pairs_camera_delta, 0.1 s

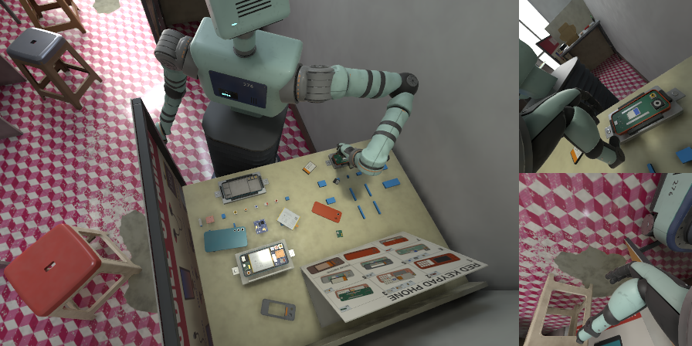R -597 -69 1419, -74 67 -6, 42 53 74, 81, tips 13 -10 103, 18 89 104, 3 90 105. L 330 -55 1010, 6 37 93, 46 81 -35, 30, tips 13 -11 92, 13 -70 93, 5 -37 62. Base. Camera 1759, 6 -42 -91

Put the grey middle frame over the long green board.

R: position x=+0 y=+0 z=+0 rotation rx=+0.1 ry=+0.0 rz=+0.0 | L: position x=-17 y=+29 z=-21 rotation rx=+0.4 ry=-4.3 rz=-8.2 grip=+4 thumb thumb_x=-1 thumb_y=+3 thumb_z=+0 index index_x=+0 index_y=-1 index_z=+0 middle middle_x=+0 middle_y=+0 middle_z=-1 | base forward=+0 left=+0 turn_left=+0.0
